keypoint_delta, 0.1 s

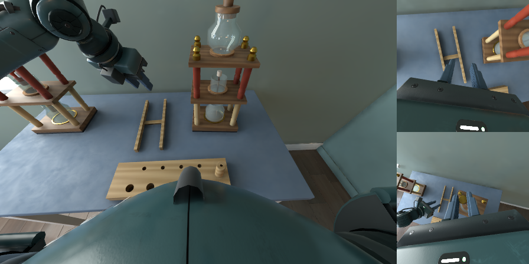R 70 -115 431, -31 77 56, 87 0 49, 19. L -169 213 364, 15 86 48, 95 0 -30, 36. Base. Head -3 50. Camera 432, 0 77 64, 100 0 0

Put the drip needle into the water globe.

R500506499504500502496500498 L500500500
